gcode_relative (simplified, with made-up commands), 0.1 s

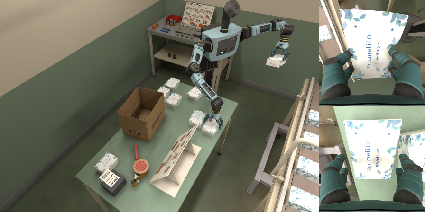R 540 -399 62, 0 0 -100, -88 -47 0, 112, tips 19 -66 130, 19 67 130, -19 67 130, -19 -68 130. L 411 298 351, 17 -12 -98, -95 -28 -13, 67, tips 18 41 131, 19 -42 132, -19 -43 131, -19 44 131. Base. Camera 1312 -1161 1338, -64 27 -72, 44 90 -6

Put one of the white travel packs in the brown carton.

T1 G91 G1 X0.8 Y-0.1 Z-2.4 A0.0 B0.0 C0.0 S91.7
T1 M100 (middle) 0.0 -1.6 0.2
T2 G91 G1 X0.0 Y0.0 Z0.0 A0.0 B0.0 C0.0 S51.5
